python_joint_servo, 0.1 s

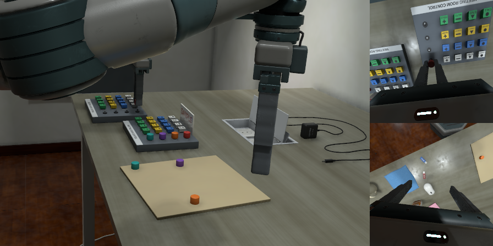R joints 104 44 -87 80 -82 104 -126, 673 -340 283, 0 0 -100, 29 96 0, 128. L joints 73 86 -79 89 89 -84 16, 467 685 67, 0 0 -100, -23 97 0, 20. Torso joints 611. Base. Camera 491 -1001 534, 9 95 -31, 100 -7 5
right.servo_j([1.817, 0.768, -1.526, 1.398, -1.430, 1.810, -2.201])
right.gripper.move(0.128)
left.servo_j([1.273, 1.509, -1.383, 1.551, 1.552, -1.458, 0.274])
left.gripper.move(0.020)
torso.move(0.611)
base.move(0.000, 0.000, 0.000)

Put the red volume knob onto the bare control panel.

left.servo_j([1.273, 1.510, -1.382, 1.558, 1.552, -1.459, 0.279])
left.gripper.move(0.000)
